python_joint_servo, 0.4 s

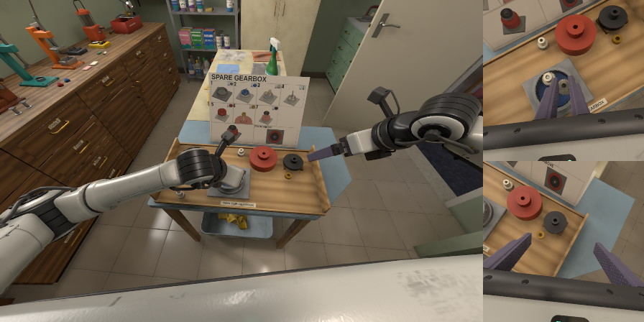R joints 20 73 -18 130 -116 77 33, 450 -317 188, 49 11 -87, 20 -98 0, 128. L joints 53 25 -74 117 -148 81 51, 458 -13 107, 48 -30 -82, -53 -85 0, 20. Torso joints 392. Base. Head -5 52. Camera 145 -7 573, 61 -6 -79, -9 -100 0
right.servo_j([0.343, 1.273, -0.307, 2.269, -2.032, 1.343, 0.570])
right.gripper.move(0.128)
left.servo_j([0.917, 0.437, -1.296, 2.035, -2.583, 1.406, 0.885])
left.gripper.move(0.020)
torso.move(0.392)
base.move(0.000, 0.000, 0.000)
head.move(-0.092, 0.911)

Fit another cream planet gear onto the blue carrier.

left.servo_j([0.900, 0.439, -1.308, 2.021, -2.604, 1.383, 0.883])
left.gripper.move(0.000)
